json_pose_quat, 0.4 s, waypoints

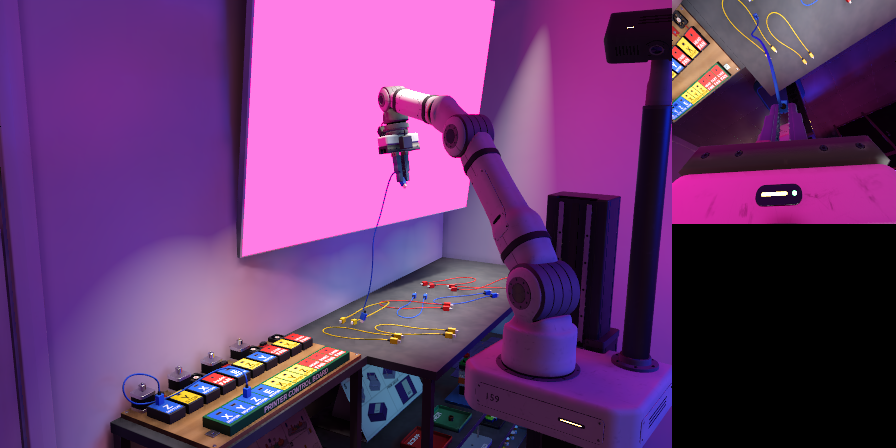R -206 -529 479, 0 18 -98, -94 34 6, 11. Base. Camera 1233 469 654, -74 -65 -18, -66 75 0
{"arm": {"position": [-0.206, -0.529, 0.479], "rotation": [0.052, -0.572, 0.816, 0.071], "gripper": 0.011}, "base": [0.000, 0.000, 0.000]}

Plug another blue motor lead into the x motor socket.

{"arm": {"position": [-0.151, -0.565, 0.492], "rotation": [0.051, -0.515, 0.855, 0.021], "gripper": 0.000}}
